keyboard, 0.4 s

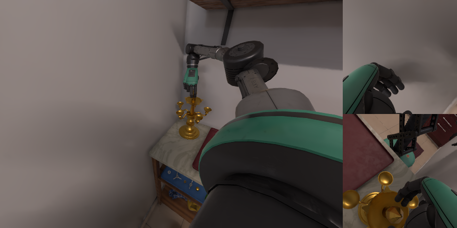R 139 278 627, 18 93 31, -23 34 -91, 44, tips 15 18 124, 24 76 125, 6 76 125, -10 40 66, -21 39 59. L -346 617 -73, -1 100 -5, 68 -3 -73, 39, tips 15 -20 124, 21 -74 125, 4 -74 126, -12 -75 122, -28 -76 109. Base. Head -46 34. Camera 604, 1 57 82, 100 -1 0

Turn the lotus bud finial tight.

R> f1 x8 thumb 0 5 0 index 0 -5 0 middle 0 -4 0
